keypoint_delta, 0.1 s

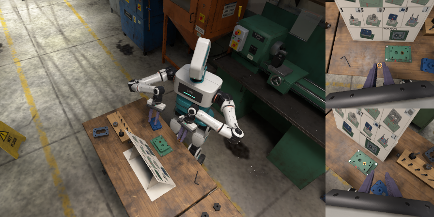R -23 1261 989, -16 94 -30, -88 0 47, 40. L 176 1262 840, -24 94 -24, -70 1 72, 19. Base. Camera 2310, 3 75 66, 100 -4 0

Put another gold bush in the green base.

R500500500500500500500500500 L501500501512499486485499513 B514499460
